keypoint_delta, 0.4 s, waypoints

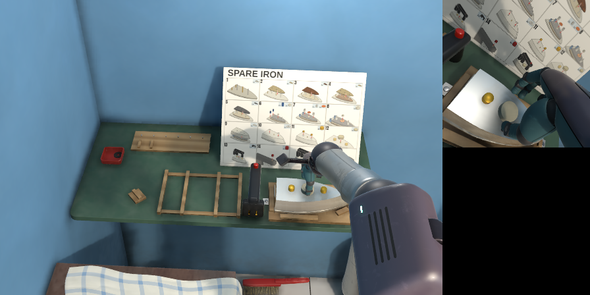R 241 1082 1038, 0 100 0, 6 0 100, 49, tips 16 18 124, 24 82 125, 6 82 126, -10 40 66, -21 39 60. Base. Camera 2014, 0 67 74, 100 0 0

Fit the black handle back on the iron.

R460491505528499508474500491t499499500i500495500m500495499r500500500l500500500 B500500500
